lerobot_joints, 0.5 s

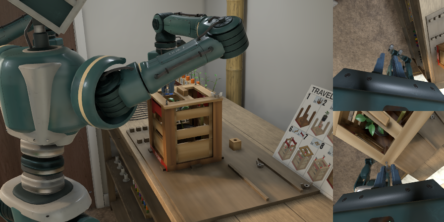R joints 122 45 -100 118 116 -92 57, 362 -160 309, -1 -1 -100, 24 -97 1, 16. L joints 127 85 -98 120 109 -113 56, 315 380 328, -1 0 -100, 30 -96 0, 22. Torso joints 470. Base. Camera -556 -861 638, 75 58 -33, 60 -80 -4
{"right_j1.pos": 121.6, "right_j2.pos": 45.4, "right_j3.pos": -100.3, "right_j4.pos": 118.3, "right_j5.pos": 115.6, "right_j6.pos": -91.5, "right_j7.pos": 57.2, "right_grip.pos": 14, "left_j1.pos": 127.5, "left_j2.pos": 84.6, "left_j3.pos": -98.3, "left_j4.pos": 119.5, "left_j5.pos": 108.7, "left_j6.pos": -113.3, "left_j7.pos": 55.8, "left_grip.pos": 20, "t1.pos": 469.8, "forward.pos": 0.0, "left.pos": 0.0, "turn_left.pos": 0.0}

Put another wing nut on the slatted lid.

{"right_j1.pos": 121.0, "right_j2.pos": 44.9, "right_j3.pos": -99.9, "right_j4.pos": 118.4, "right_j5.pos": 115.6, "right_j6.pos": -90.7, "right_j7.pos": 56.7, "right_grip.pos": 0, "left_j1.pos": 127.5, "left_j2.pos": 84.6, "left_j3.pos": -98.3, "left_j4.pos": 119.5, "left_j5.pos": 108.7, "left_j6.pos": -113.3, "left_j7.pos": 55.8, "left_grip.pos": 20, "t1.pos": 469.8, "forward.pos": 0.0, "left.pos": -0.1, "turn_left.pos": 0.0}
